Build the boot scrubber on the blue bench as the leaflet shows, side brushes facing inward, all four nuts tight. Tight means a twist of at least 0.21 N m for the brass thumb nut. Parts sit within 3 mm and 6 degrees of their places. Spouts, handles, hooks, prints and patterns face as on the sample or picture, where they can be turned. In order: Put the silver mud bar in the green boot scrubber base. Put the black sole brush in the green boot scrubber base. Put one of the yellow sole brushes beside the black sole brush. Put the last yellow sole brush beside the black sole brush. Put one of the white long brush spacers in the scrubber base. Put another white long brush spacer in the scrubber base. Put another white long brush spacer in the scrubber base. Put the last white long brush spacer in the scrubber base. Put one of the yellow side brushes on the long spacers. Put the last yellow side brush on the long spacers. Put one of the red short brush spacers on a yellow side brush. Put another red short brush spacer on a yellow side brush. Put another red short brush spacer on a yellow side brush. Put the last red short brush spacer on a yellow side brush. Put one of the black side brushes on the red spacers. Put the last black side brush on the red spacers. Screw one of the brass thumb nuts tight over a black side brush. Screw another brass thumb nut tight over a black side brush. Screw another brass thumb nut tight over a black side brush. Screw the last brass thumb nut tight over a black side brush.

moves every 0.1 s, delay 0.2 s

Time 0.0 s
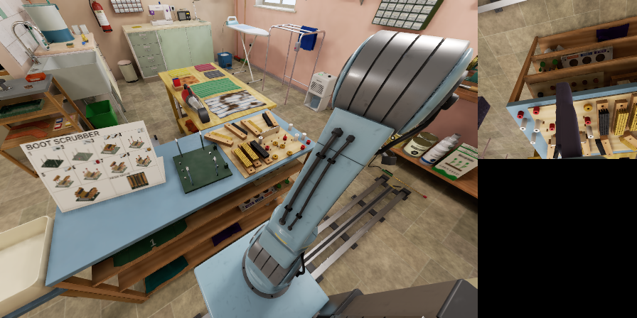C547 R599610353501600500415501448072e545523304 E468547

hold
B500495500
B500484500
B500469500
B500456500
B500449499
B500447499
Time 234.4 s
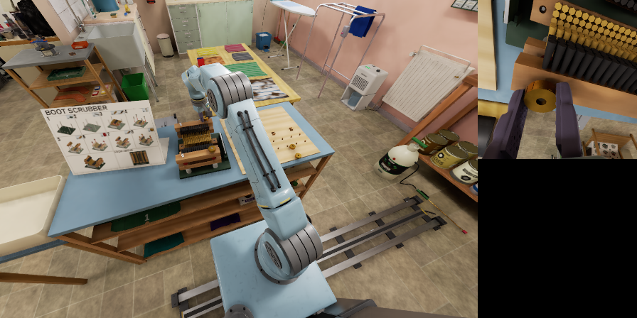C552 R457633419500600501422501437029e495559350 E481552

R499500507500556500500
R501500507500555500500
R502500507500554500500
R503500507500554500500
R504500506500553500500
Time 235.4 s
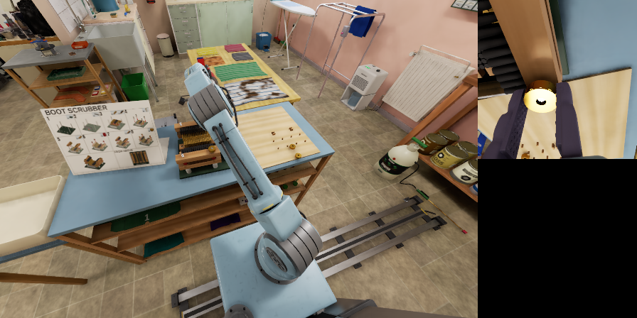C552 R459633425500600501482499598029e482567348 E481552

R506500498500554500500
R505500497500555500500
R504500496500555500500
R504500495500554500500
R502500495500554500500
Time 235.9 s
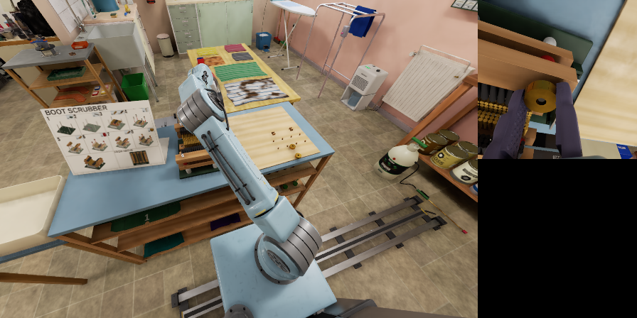C552 R462633424500600501576499565029e476568344 E481552

R501500494500552500500
R500500495500545500500
R500500496500532500500e486512494
R500500498500518500500
hold
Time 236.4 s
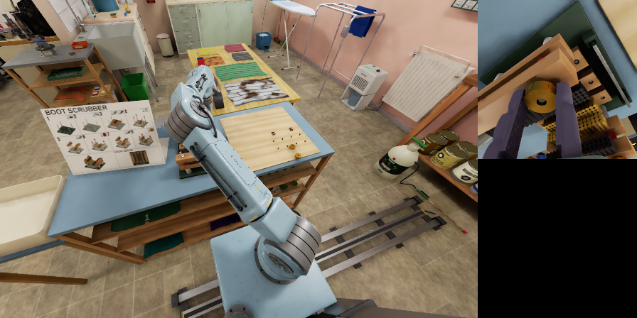C552 R463633421500600501598500479028e468572339 E481552

hold
R500500501500500499510
hold
hold
hold
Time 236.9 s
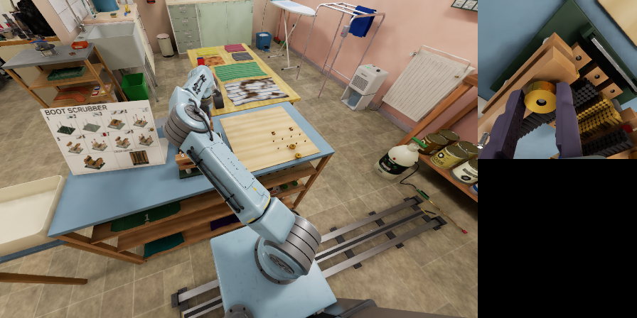C552 R463632420501600501595500469036e466574338 E481552

R500500500500498501500
R502500501500489501500
R504500502500476500500
R503500505500461499500
R500500508500449500500
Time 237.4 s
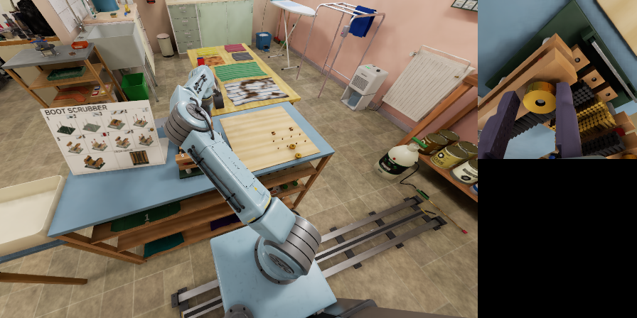C552 R464633421500600501598500481039e467574339 E481552

R498500509499445500500
R496499508500443500500
R494500506500443500500
R493500506500442500500
R491500504500444500500
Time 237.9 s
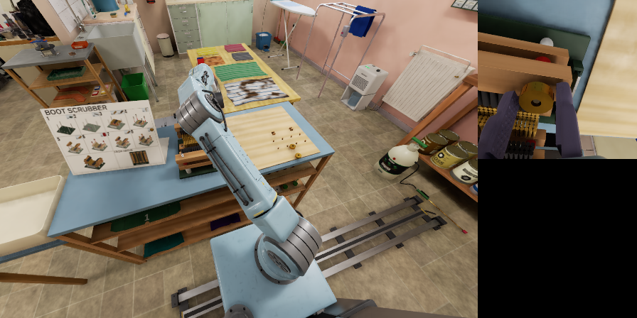C552 R463633425500600501570499572039e475570344 E481552

R490500502500443500500
R491500500500442500500
R492500498500443500500
R492500495500443500500
R492500494500442500500
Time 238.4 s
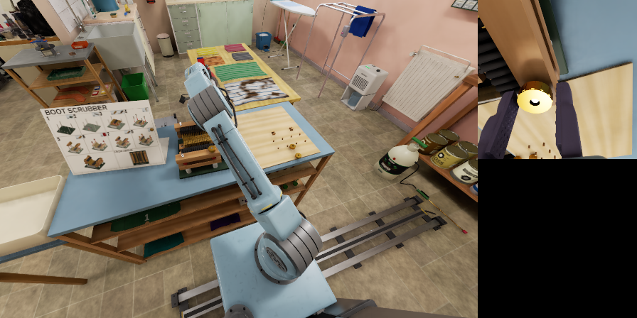C552 R458633426500600501469499595039e481568348 E481552

R494500493500443499500
R496500492500443499500
R498500490500442500500
R500500490500443500500
R502499491500443500500
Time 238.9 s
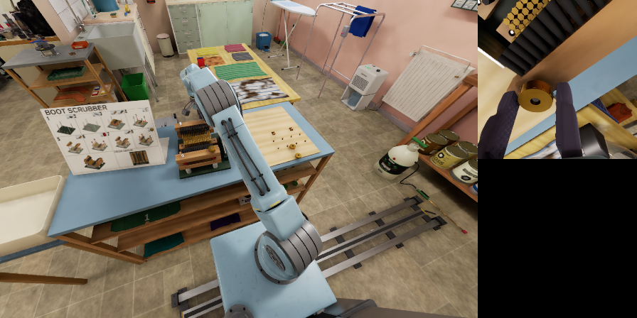C552 R455633422500600501401500515039e486565349 E481552

R504500492500443500500
R506500493500444500500
R506500494500445500500
R507500496500446500500
R509500498500446500500
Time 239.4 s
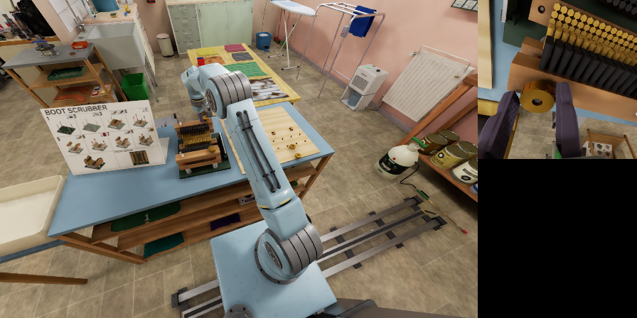C552 R457633418500600501441501420039e494559349 E481552

R509500499500446499500
R508500501500448500500
R508500502500448500500
R508500504500447500500
R506500505500451500500
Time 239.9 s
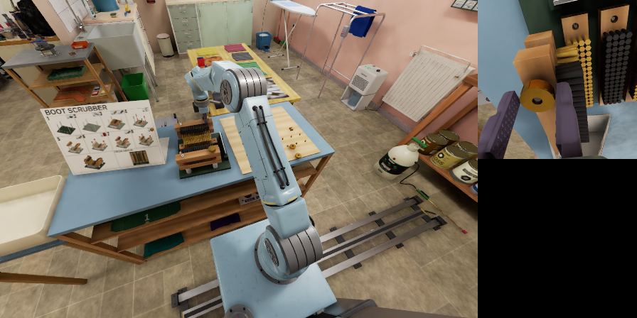C552 R461633417500600501537501407039e503557352 E481552

R503501506500460500500
R500500505500473500500
R498500503500487500500
R498500502500497500461
hold
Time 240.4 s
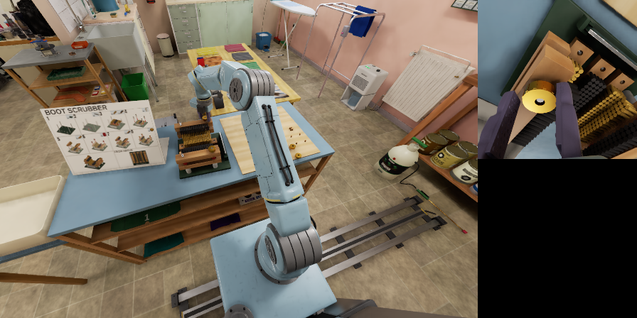C552 R463633420501600502589500455039e508559355 E481552

hold
hold
hold
hold
hold
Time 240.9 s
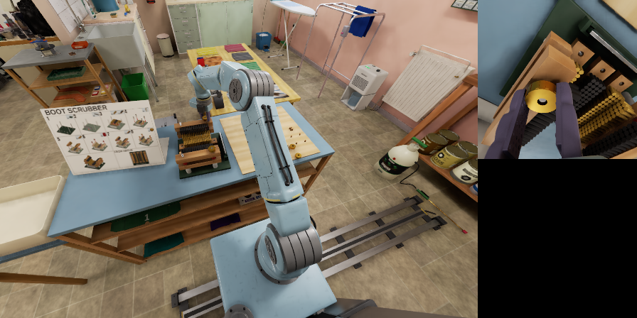C552 R463633420501600502589500455027e508559356 E481552

hold
R499500499500512500500
R498500497500526500500
R496500497500538500500
R495500497500547501500
R494500497500551501500
R493500498500552500500
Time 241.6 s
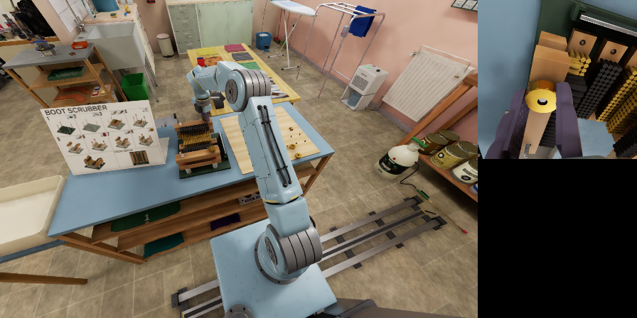C552 R462633419501600501568500427027e506558354 E481552

R493500500500553500500
R493501501500554500500
R493501503501555500500
R493501504501555500500
R494500505500554500500e482507495
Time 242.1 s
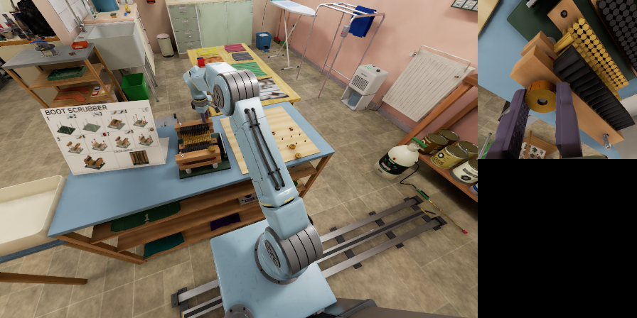C552 R459633418500600501465501406027e498558351 E481552

R495500507500555500500
R497500507501556500500
R498500508501556500500
R500500508500557500500
R501500508500558500500
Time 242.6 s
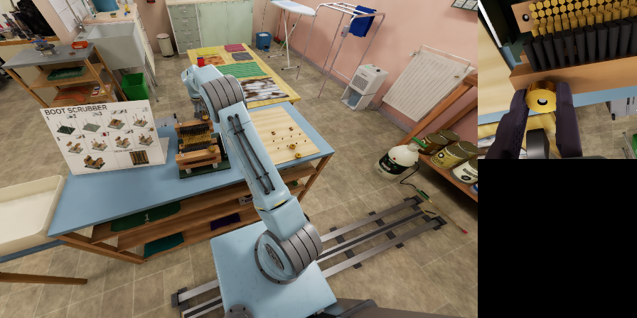C552 R457632421500600501401500483027e490561348 E481552

R503500508501558500500
R504500507500557500500
R506500506500557500500
R507500504501557500500
R507500503500559500500
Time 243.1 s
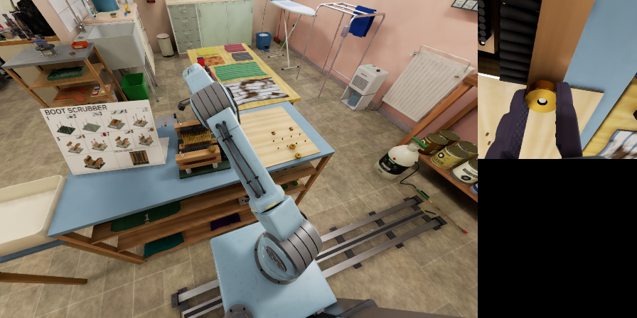C552 R458632424500600501440499580027e484566348 E481552

R508500501500559500500
R507500500500557499500
R507500498500557499500
R506500497500558500500
R505500495500557500500
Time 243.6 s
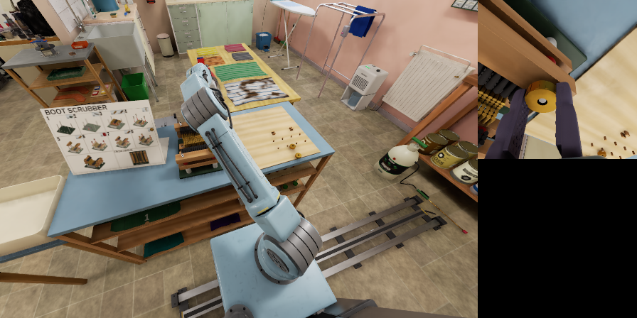C552 R461633424500600501544499590027e478568346 E481552

R504500495500557500500
R502500494500557500500
R501500494500554500500e482511490
R500500495500542500500e485511493
R499500497500528500500e488511495
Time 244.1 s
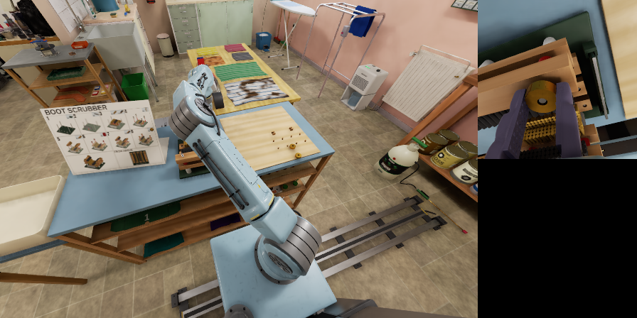C552 R463633422500600501600500503027e470571341 E481552

R500500499500513500500
R500500500
hold
hold
R500500500500500500512
hold
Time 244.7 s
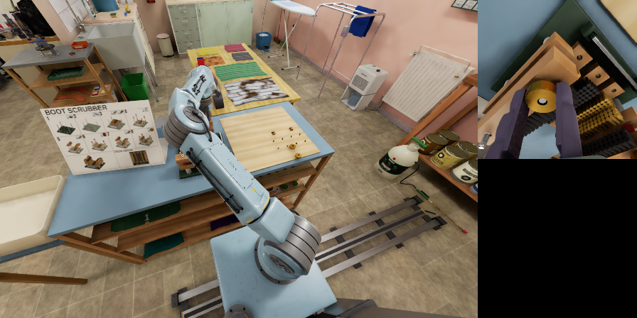C552 R463633420500600501595500468027e465575338 E481552

hold
hold
R501500501500495500500
R503500502500485500500
R505500503500472500500
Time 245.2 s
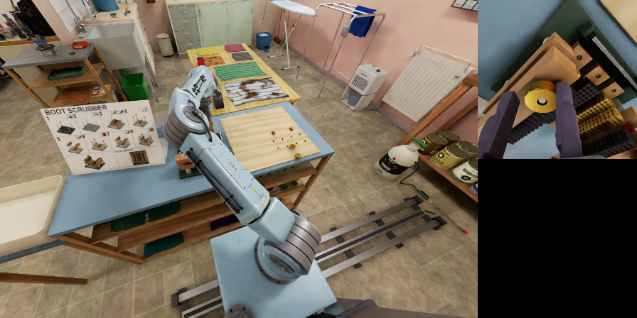C552 R463633420500600501595500469039e465575338 E481552

R503500506500458500500
R499500508500448500500
R497500508500446500500
R496500508500445500500
R495500507500445500500
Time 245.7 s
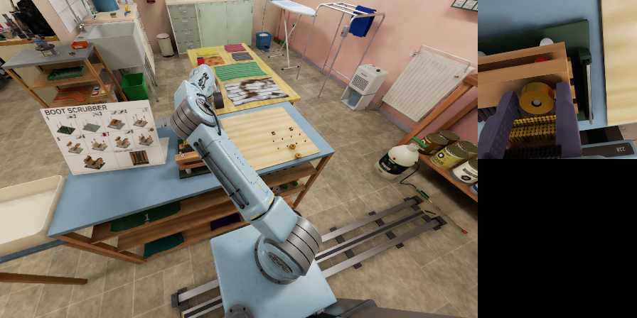C552 R464633423500600501592499539039e471572341 E481552

R493500505500445500500
R491499503500445500500
R491500502500445500500
R491501500500445500500
R491500498500445500500
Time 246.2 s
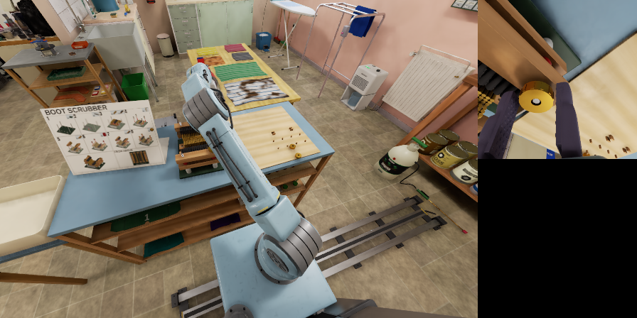C552 R460633426500600501512499599039e479569347 E481552

R492500496500445500500
R493500495500446500500
R494500493500445499500
R496500492500446499500
R498500491500446500500
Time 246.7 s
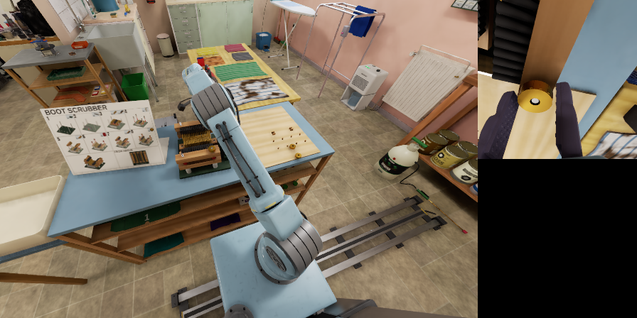C552 R456633425500600501420499560039e483567349 E481552

R499500491500445500500
R501500491500445500500e509490498
R503500492500446500500
R505500492500444500500
R506499494500446500500
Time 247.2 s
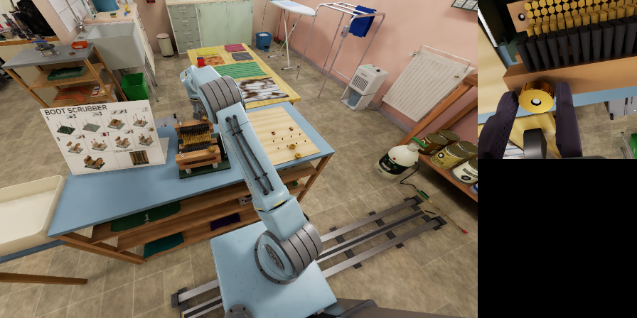C552 R455633420500600501404501472039e489562348 E481552

R507500495500446500500
R508500496500445500500
R509500498500446500500
R509500500500445500500
R508500502500446500500
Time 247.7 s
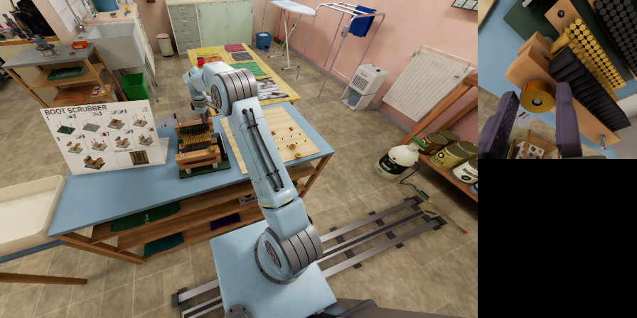C552 R459633417500600501477501403039e497557349 E481552

R507500504500448500500
R507500505500449500500
R506500506500451500500
R503500506500459500500
R500500505500471500500
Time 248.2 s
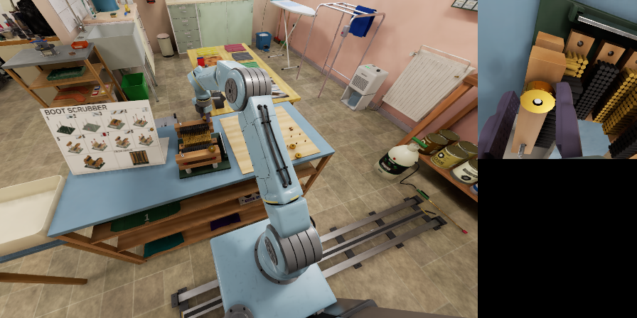C552 R463633419500600501577501436039e506557353 E481552

R498500503500484500500
R498500502500494500461
hold
R499500500
hold
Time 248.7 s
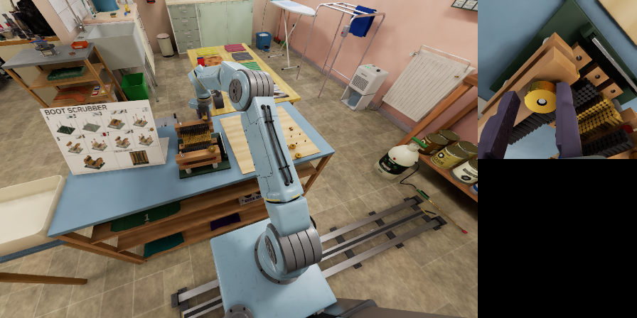C552 R463633421501600501595500469035e508560356 E481552

hold
hold
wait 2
R499500499500512500500
R498500497500525500500
R497500496500537500500
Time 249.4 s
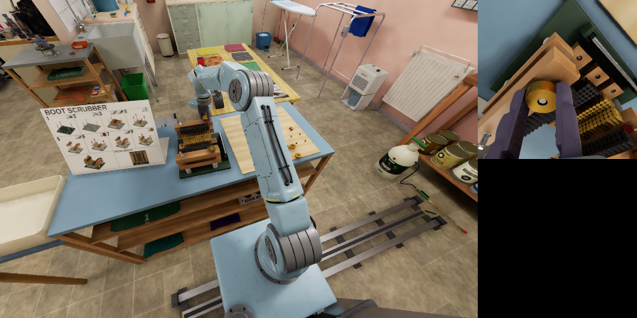C552 R463633421500600501595500468027e508560356 E481552

R496500496500546500500
R494500496500551500500
R494500497500552500500
R493500499500554500500
R493500500500554500500
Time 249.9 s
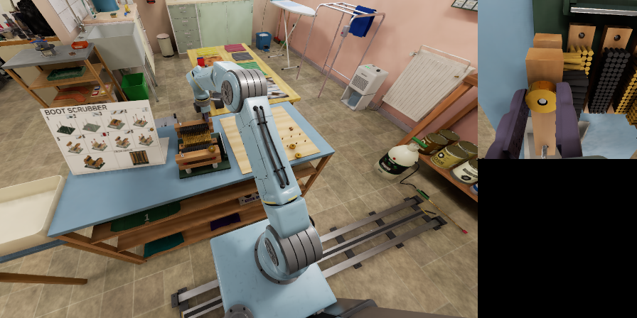C552 R461633419501600501541501409027e503558353 E481552

R493500502501553500500
R493500503501554500500
R493500505500555500500
R494500506500557500500
R495500507501557500500
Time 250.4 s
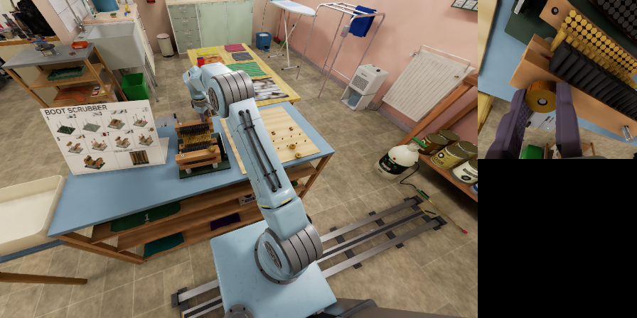C552 R458633418500600501453501412027e495558350 E481552

R497500508501556500500
R498500508500555500500
R500500508501556500500
R502500508501555500500
R503500508500555500500
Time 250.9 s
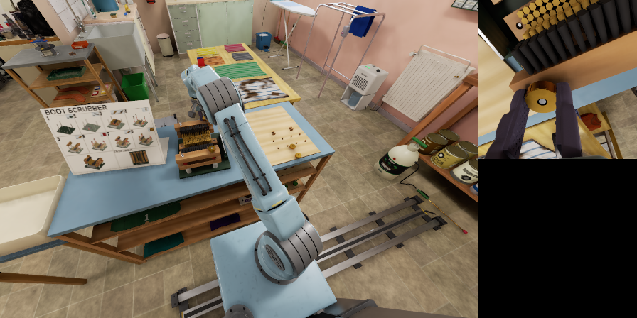C552 R456633422500600501400500510027e488562348 E481552

R504500507500555500500
R506500506500557500500
R507500504500557500500
R507500503500556500500
R507500501500556499500e486507494
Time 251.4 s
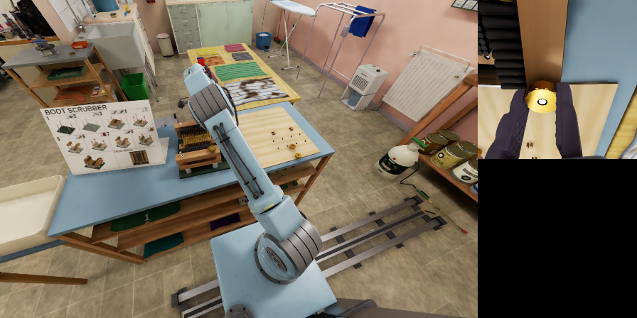C552 R458633424500600501450499586027e482566348 E481552

R507500500500556500500
R507500498500556500500
R507500497500556500500
R506500496500556500500
R504500495500555500500
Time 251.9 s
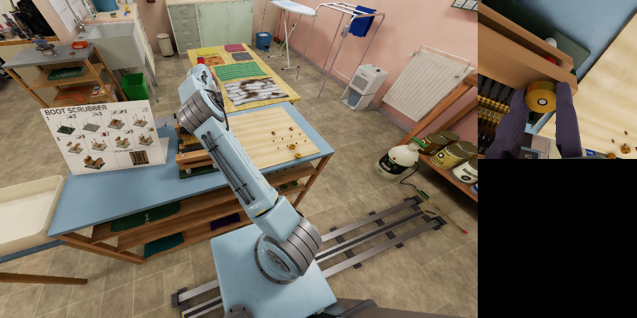C552 R461633424500600501550499586027e476569344 E481552

R503500494500556500500
R501500494500555500500
R500500494500548500500
R500500496499536500500e485516494
R499500498500522500500e487516497
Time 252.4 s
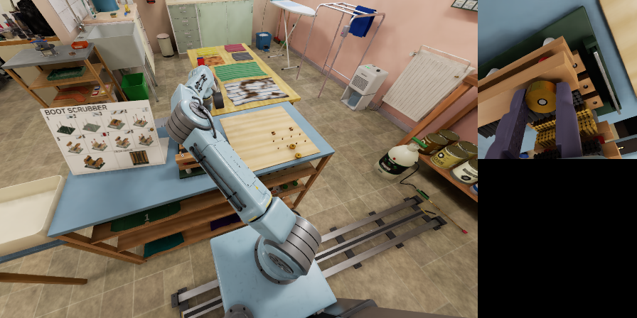C552 R463633421500600501599500488027e468573340 E481552

R500500499500509500500
R500500500
hold
R500500500500500500512
hold
hold
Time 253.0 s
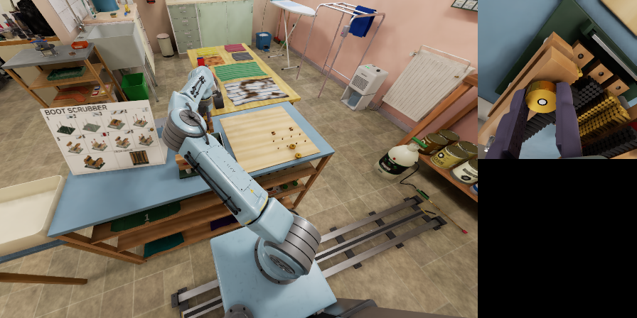C552 R463633420500600501592500462027e463578338 E481552

hold
hold
R501500501500493500500
R504500501500481500500
R505500504500467500500
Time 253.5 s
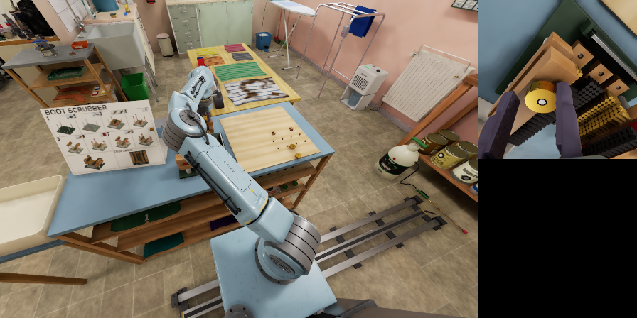C552 R463633420500600501592500462039e463578338 E481552

R503500507500454500500
R500500509500448500500
R497500508500445500500
R495500508500445500500
R494500507500445500500
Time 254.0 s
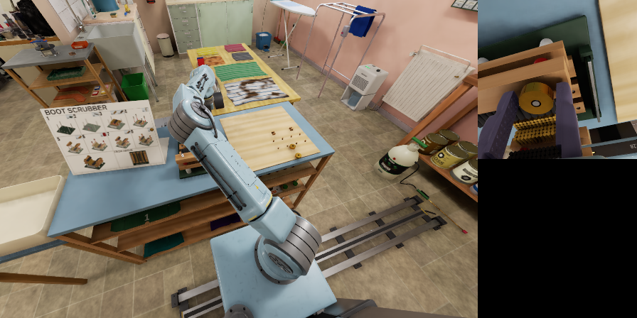C552 R464633423500600501596499528039e469573341 E481552

R493499505500446500500
R492500503500446500500
R491500502500445500500
R491500500500445500500
R491500498500445500500e505497502
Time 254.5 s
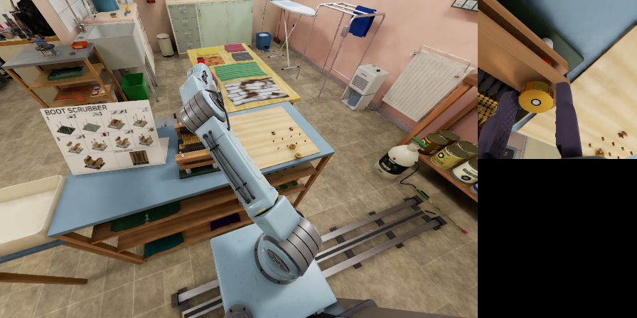C552 R461633426500600501523499597039e477570346 E481552

R492500496500446500500
R493500495500445500500
R495500493500445500500
R495500492500445499500
R497500491500446499500
